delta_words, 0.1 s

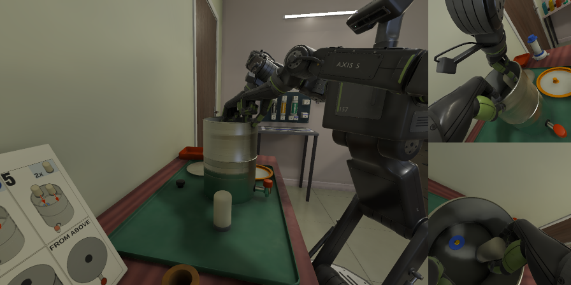R 76 107 723, 0 100 0, -86 0 51, 39, tips 15 9 124, 15 84 126, 7 44 71, -10 39 62, -21 39 56. L 121 78 603, -17 97 20, 61 26 -75, 0, tips 16 -42 123, 17 -54 125, 6 -45 62, -10 -43 56, -22 -42 51. Base. Camera 359, 0 23 97, 100 -1 0

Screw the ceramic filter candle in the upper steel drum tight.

R left 1 away 1 ccw 26 close 1t500500500i500500500m500500503r500500502l500501502 L down 2 tipaway 0t503472486i507534479m500500500r500500500l501501501 B500500500
